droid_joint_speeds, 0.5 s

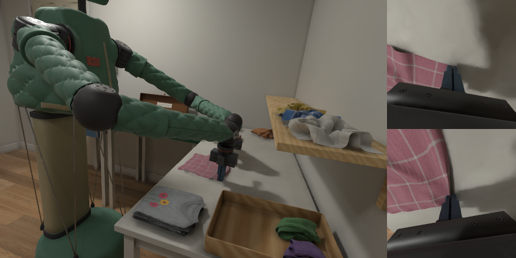R joints 69 26 -91 84 -107 79 -23, 816 -35 793, -3 0 -100, 99 -13 -3, 2. L joints 55 36 -70 89 -118 87 139, 818 182 793, 1 0 -100, 100 0 1, 2. Torso joints 751. Base. Camera 931 -849 1213, -29 92 -25, 94 32 8

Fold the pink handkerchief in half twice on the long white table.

[0.06, 0.07, -0.02, 0.24, -0.16, 0.00, 0.17, 1.00, 0.00, 0.09, 0.03, 0.20, -0.04, -0.02, 0.06, 1.00, 0.001, 0.000, 0.000, 0.000]
